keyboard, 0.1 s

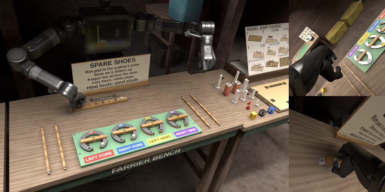R -329 901 1086, 0 100 0, 11 0 99, 10, tips 17 29 106, 17 65 108, 7 43 74, -10 40 66, -21 40 59. L 347 619 1111, 0 100 -1, -7 1 100, 14, tips 18 -26 106, 17 -68 108, 6 -43 74, -10 -40 66, -21 -39 60. Base. Camera 920, 4 59 81, 100 -7 0

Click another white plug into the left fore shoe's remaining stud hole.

R> f1
